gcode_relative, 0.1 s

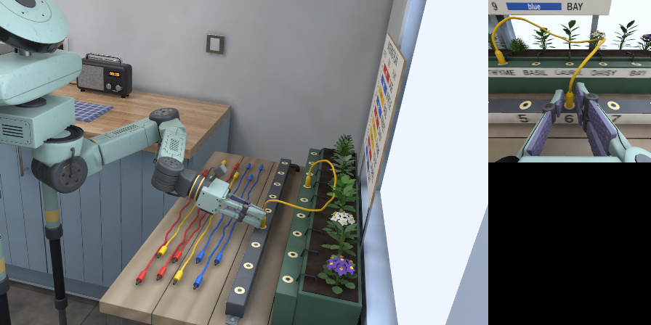R 780 -62 65, 96 -5 -26, -5 -100 0, 21. Base. Camera 849 -1046 628, -11 91 -40, 98 16 10

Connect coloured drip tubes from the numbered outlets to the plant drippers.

G91 G1 X-8.4 Y7.9 Z9.8 A-0.5 B-3.5 C-2.5 S21.3
